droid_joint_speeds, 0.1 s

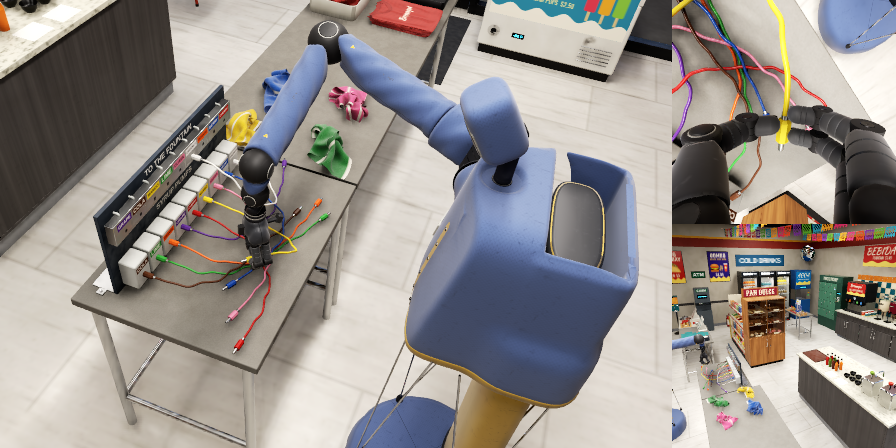R joints 104 25 -117 115 -66 2 45, 654 -56 146, 1 0 -100, -68 73 -1, 8, tips 0 -16 158, 15 13 159, -15 15 160. Torso joints 762. Base. Camera 150 1082 1547, 16 -69 -71, -95 -30 8

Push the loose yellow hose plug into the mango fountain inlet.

[0.23, 0.06, 0.16, -0.24, -0.19, 0.37, 0.45, 1.00, 0.000, 0.011, -0.008, 0.000, -0.012, 0.001, 0.000, -0.011, -0.007, -0.004, 0.000, 0.000, 0.00]
